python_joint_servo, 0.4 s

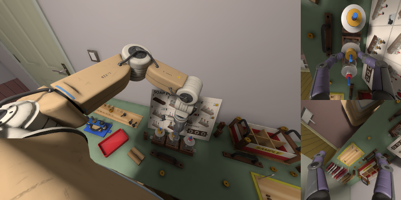R joints 157 46 -124 129 -78 43 104, 282 -316 356, 0 0 -100, 50 87 0, 126, tips 0 -74 146, 0 74 147. L joints 100 7 -113 89 -69 8 18, 394 116 118, 0 1 -100, 90 44 1, 34, tips 0 26 146, 0 -25 146. Torso joints 467. Base. Head 38 42. Camera 90 50 624, 59 45 -67, 61 -79 0
right.servo_j([2.743, 0.804, -2.158, 2.252, -1.362, 0.755, 1.819])
right.gripper.move(0.126)
right.move_thumb(0.000, -0.074, 0.146)
right.move_index(0.000, 0.074, 0.147)
left.servo_j([1.742, 0.122, -1.965, 1.560, -1.204, 0.139, 0.321])
left.gripper.move(0.034)
left.move_thumb(0.000, 0.026, 0.146)
left.move_index(0.000, -0.025, 0.146)
torso.move(0.467)
base.move(0.000, 0.000, 0.000)
head.move(0.656, 0.734)

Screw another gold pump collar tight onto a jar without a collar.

right.servo_j([2.747, 0.803, -2.157, 2.249, -1.366, 0.761, 1.815])
left.servo_j([1.734, 0.131, -1.945, 1.554, -1.221, 0.139, 1.224])
torso.move(0.466)
